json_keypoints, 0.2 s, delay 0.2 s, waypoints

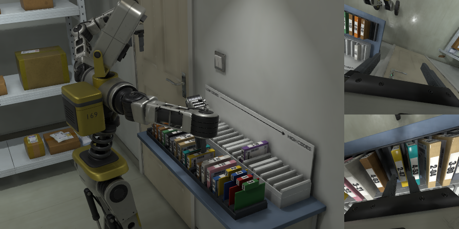R 321 -260 105, 14 -2 -99, 12 99 0, 28. L 380 360 396, 0 0 -100, 0 100 0, 110. Base. Camera -590 -1447 941, 50 76 -41, 83 -56 -3
{"right": {"points": [304.1, -258.3, 223.9, 318.2, -284.3, 105.1, 323.9, -236.3, 105.1]}, "left": {"points": [379.8, 360.4, 515.8, 379.7, 425.2, 395.8, 379.9, 295.2, 395.9]}, "base": [0.0, 0.0, 0.000]}

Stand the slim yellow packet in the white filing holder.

{"right": {"points": [304.6, -258.9, 191.4, 318.1, -284.5, 72.4, 324.2, -236.5, 72.6]}, "left": {"points": [380.3, 360.3, 515.6, 380.3, 425.1, 395.5, 380.4, 295.1, 395.7]}, "base": [0.5, 0.3, 0.001]}
